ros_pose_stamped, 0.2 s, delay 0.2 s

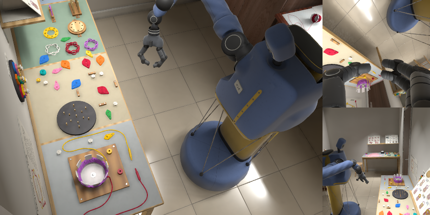R 466 -413 234, 20 46 -87, -69 69 20, 24, tips 0 -24 159, 15 22 160, -15 22 160. Base. Camera 1092 485 1661, -33 -39 -86, -87 47 13
pose: {position: {x: 0.4655, y: -0.4125, z: 0.2337}, orientation: {x: -0.346, y: 0.902, z: 0.184, w: 0.183}}
gripper: {position: 0.0238}
thumb: {thumb_x: 0.0000, thumb_y: -0.0241, thumb_z: 0.1588}
index: {index_x: 0.0152, index_y: 0.0222, index_z: 0.1597}
middle: {middle_x: -0.0152, middle_y: 0.0222, middle_z: 0.1597}
base: {forward: 0.0000, left: 0.0000, turn_left: 0.000}

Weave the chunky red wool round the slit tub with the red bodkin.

pose: {position: {x: 0.4901, y: -0.3705, z: 0.2143}, orientation: {x: -0.392, y: 0.888, z: 0.169, w: 0.170}}
gripper: {position: 0.0237}
thumb: {thumb_x: 0.0000, thumb_y: -0.0240, thumb_z: 0.1587}
index: {index_x: 0.0152, index_y: 0.0223, index_z: 0.1594}
middle: {middle_x: -0.0152, middle_y: 0.0223, middle_z: 0.1594}
base: {forward: -0.0002, left: 0.0000, turn_left: -0.002}
